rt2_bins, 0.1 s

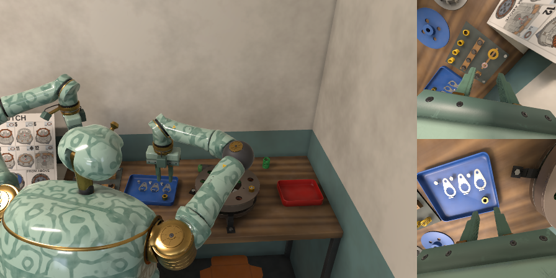R 505 -63 105, 0 0 -100, 18 -98 0, 30. L 502 269 200, 1 0 -100, 73 68 0, 44. Base. Camera -512 -495 991, 81 22 -55, 27 -96 2

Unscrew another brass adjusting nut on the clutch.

0 127 119 135 129 128 95 185 128 128 128 128 128 128 153 128 128 128
